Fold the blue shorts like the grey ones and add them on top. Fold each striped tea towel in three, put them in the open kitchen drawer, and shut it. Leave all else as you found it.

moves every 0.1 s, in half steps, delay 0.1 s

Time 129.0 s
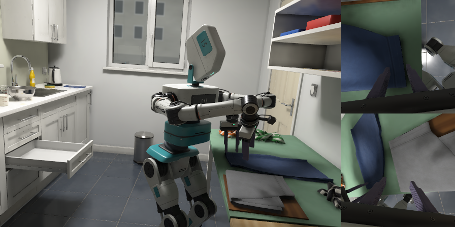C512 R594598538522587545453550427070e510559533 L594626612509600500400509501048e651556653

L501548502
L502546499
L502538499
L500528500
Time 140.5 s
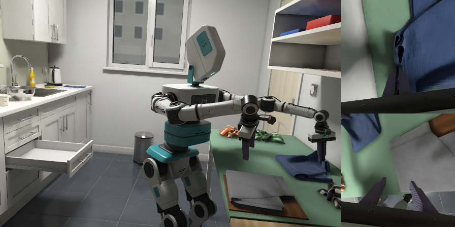C512 R594598538522587545453550427070e511559533 L725631612519598500402519501010e654561660

L515500500498500494500
L515500500500500494500
L516494499500500494500
L518490499500500494500
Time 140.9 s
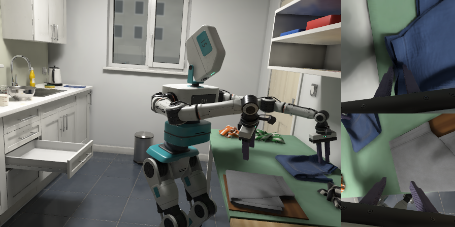C512 R594598538522587545454550427070e511559533 L728631612524597500403524501028e654562660

L513492501500500494500
L504498499
hold
hold
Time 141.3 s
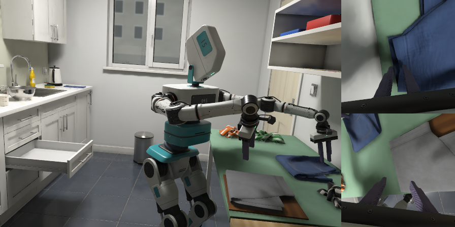C512 R594598538522587545454550427070e511559533 L730630612526596500404526501028e654561660

hold
L500484500
L498466501499500498500
L496450501499500496500
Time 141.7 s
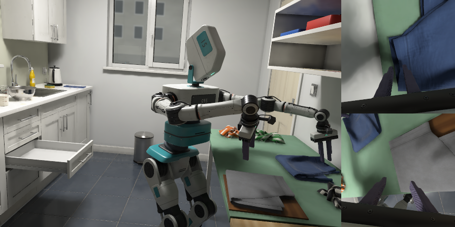C512 R594598538522587545453550427070e511559533 L729627612527596500404527501028e655560661

L492440502499500496509e508460529
L479444508e510462543
L463452517500500500518e512468563
L454458520
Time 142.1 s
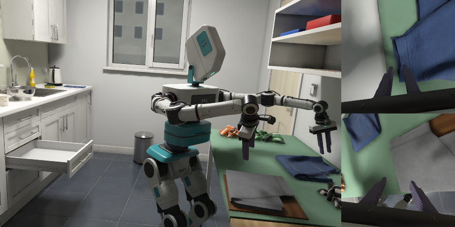C512 R594598538522587545454550427070e511559533 L725615614529596499404529501031e657552671

L450458521501500502524
L449460519501500504500
L451460518501500504509
L452460520501500504500
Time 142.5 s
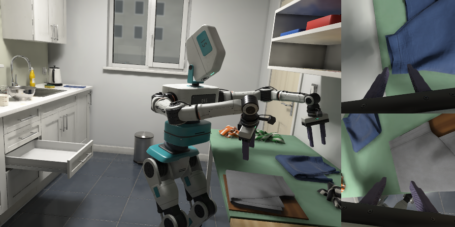C512 R594598538522587545454550427070e510559533 L714606618528596500404528501064e658548683

L452460520501500504506
L459466516
L470476511
L485488504
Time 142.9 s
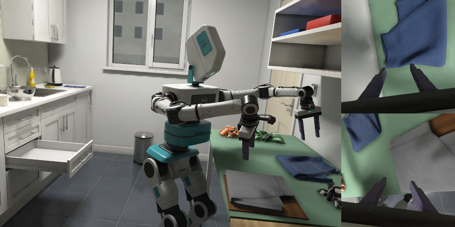C512 R594598538522587545454550427070e511559533 L705598622527596500404527501070e657545689

hold
L500500500
hold
B500500501
B500500509
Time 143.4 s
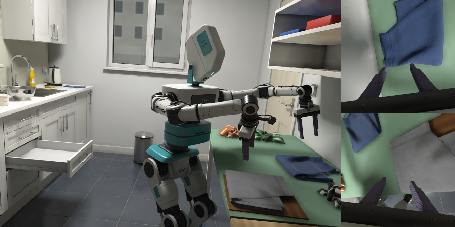C512 R594598538522587545454550427070e511559533 L705598622526596500404526501070e657545690

B500500523
R503500503 L501502504 B500500539
B500500553
L501500504 B500500562
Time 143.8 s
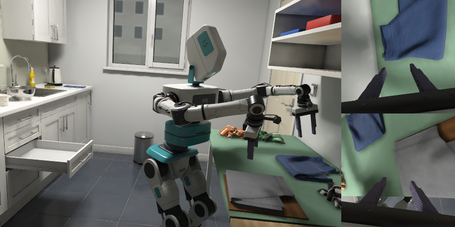C512 R604598544518587546460550423070e524559532 L707598637526596503404527493070e653545704

R501500502500498500500 L501500502498500501500 B500500567
B500500568
B500500564
B500500555
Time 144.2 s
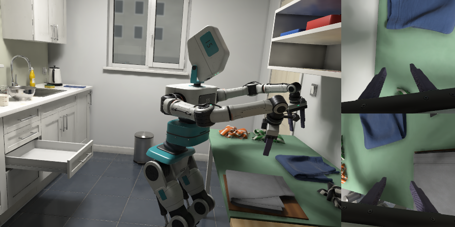C512 R625598562508587549477550416070e550559534 L708598674525597507407526473070e641545729

R499500498 B500500543
B500500529
R499500496 L499500498 B500500513
R499500496500502500500 L501498496
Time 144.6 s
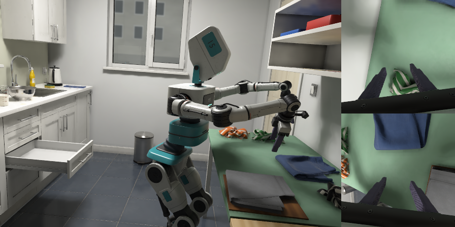C512 R635598574502587550487550414070e561559537 L704598695524597510411526462070e633545739

hold
hold
hold
R506502500498508501500 L494502487500502500500
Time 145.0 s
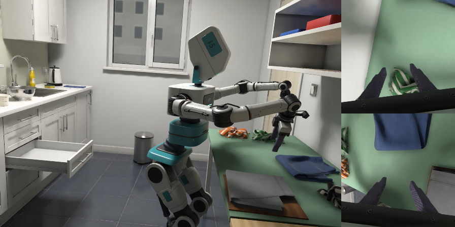C512 R635598573503587550486549414070e561559536 L704598694524597510411526463070e634545738

R512506499496516499500 L485506471498506501500
R518508499492522500500 L479510456499508502500
R520512498490528501500 L475512449499510502500
R524512497489532499500 L473512443499510502500
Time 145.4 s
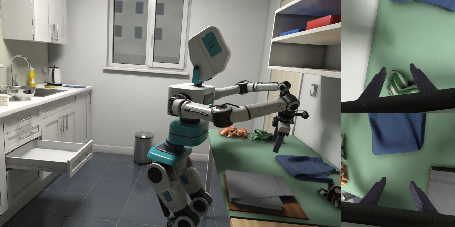C512 R638600573508589545475546415070e560558536 L701599687524597508409525467070e635546736

R524510495489532499500 L471512442496510501500
R522510498489532499500 L471512444496510501500
R523512500489532499500 L473512443497510503500e507496479
R524512497489532499500 L473512441499510502500e507494475
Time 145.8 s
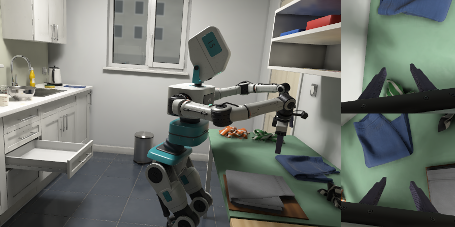C512 R643602573519592534454539420070e559557535 L695602675523597504407524473070e637546732

R522512496491532498500 L473512443499512502500e507496475
R522510498491532498500 L472514446497512503500
R522510496490532501500 L471512444497510503500
R522510498490530501500 L473512443499510502500
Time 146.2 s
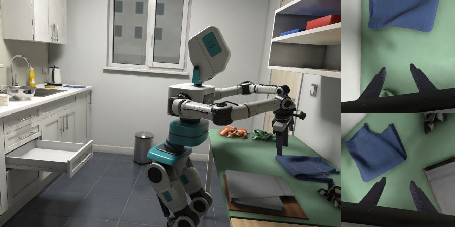C512 R648605572526594522436533431070e561556537 L689605662522598501404521481070e638546726

R522512496492532500500 L473512443499510502500
R523516500495532504500 L474514445499510502500
R525518501500532506497 L474518447501508502497
R525520501502532506497 L474520447501508502500
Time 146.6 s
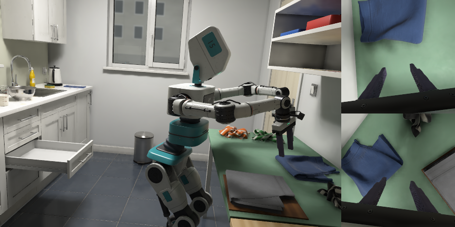C512 R653608572527596510421528446070e565555541 L683608650520598499403520488070e640547718

R525520501502532506500 L474518445500510500500
R526518503502532506500 L474518445500510500500e504496457
R526518503502532506500 L474518447502508501500e503498453
R525520501502534506500 L474518447502508501500e503504451
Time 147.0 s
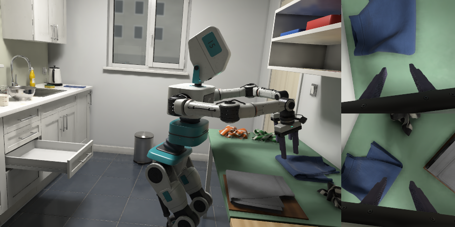C512 R659612572524597505409525468067e572555547 L678612638519598499402519494067e642547709

R525520501502534508500 L472520446501510502500
R524520504500532508500 L472518448501508502500
R524518504500530506500 L475518449501508502500
R520514503501526504500 L479514456501508502500
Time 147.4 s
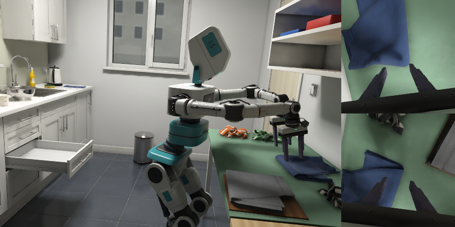C512 R664616573519598501402519492067e579556557 L672616627518598499402518501067e642549699

R515510500501520502500 L484510467500506500500
R508506500501510502500 L491506484
L496502495
hold
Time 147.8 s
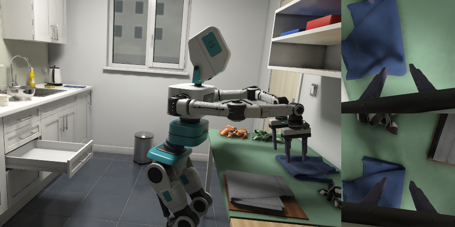C512 R667618573517599499402517504067e581557562 L669618621518598499402518504067e641550695

R500498500499500498500 L500500500
hold
R500500500
L500502500
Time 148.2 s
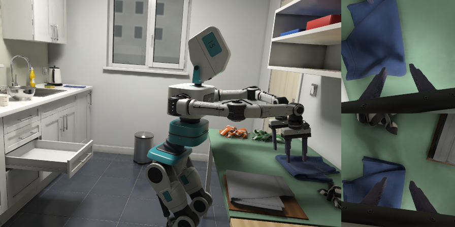C512 R667618573518598499402518504067e581557561 L669618621518598499402518504067e641550695

R502510501 L502510499
R505520503 L504520501
R506532507 L504530501
R509538508 L504536501
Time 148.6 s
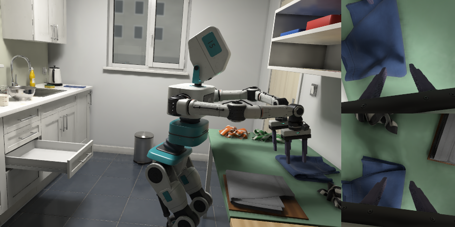C512 R668621573518598499402518504067e582559562 L669621621518598499402518504067e642552695

R509542508 L506540500e501514498
R508540506 L506540500e501512496
R506540505 L504542501
R503540503 L502542501
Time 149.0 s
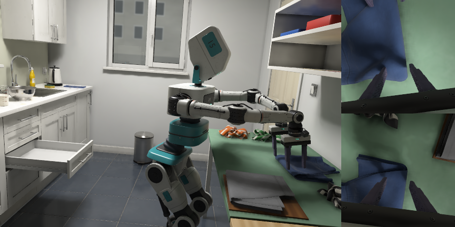C512 R669630575517598499402517504067e583563565 L670630621517598499402518504067e642556694

R502534501 L502532499500500500500
R500526500 L500524500
L500514500
hold
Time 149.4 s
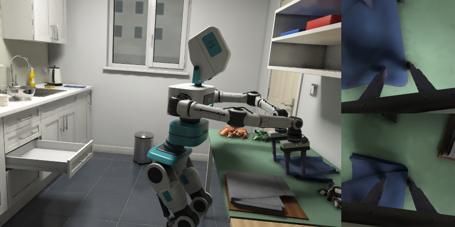C512 R669636575518598499402518504067e583566565 L671636621517598499402517504067e642559694

R500504500
hold
R500504500500500500491 L500502500500500500491
R502504499 L502502499499500498500
R504504499499500498484 L504504499499500496484
R506504498499500496500 L506504500
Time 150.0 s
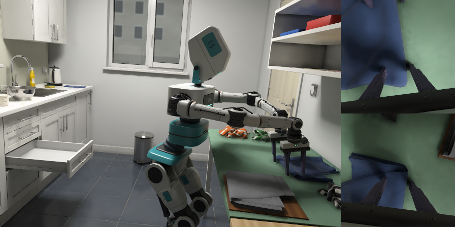C512 R670636575518598499402518504055e583566566 L671636621518598499402518504055e642559694

R504502499500500494490 L504502501501500496490
R506502498500500494490 L504502501501500496490
R504502499499500496494 L504500499501500496494
R506502500499500496500 L506502500499500496500
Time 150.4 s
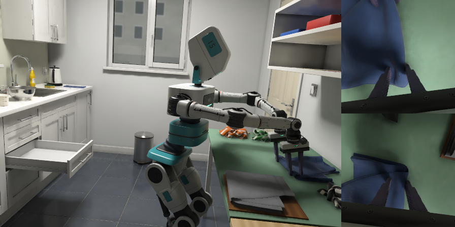C512 R670636575522598499402522504042e582566563 L672636621521598499402521504042e642558694

R506502500501500496490 L506502500499500496490
R506504498501500496490 L508502500501500496490
R506502498499500496490 L506502500501500496490
R506502498499500496500 L506502500499500496500
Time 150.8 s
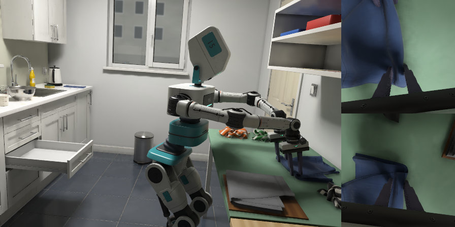C512 R671636575524597499403524504024e581566561 L672636621524597499403524504026e642558694

R508502500501500496490 L509508502499500496490
R508504500501500496500 L509508502501500496500
R510506499499500496492 L504508501501500496492
R510506497499500496500 L506508500
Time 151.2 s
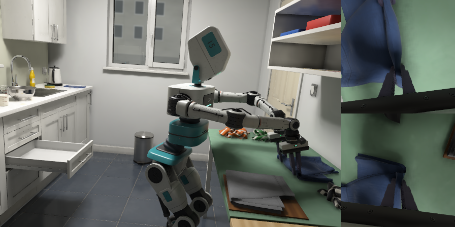C512 R672636575527596499404527504012e581566560 L674636621528596498404528504012e642558695

R508510498501500496494 L509508502501500498494
R508510498501500496494 L509508502501500496494
R506510500499500496494 L509508502501500496494
hold
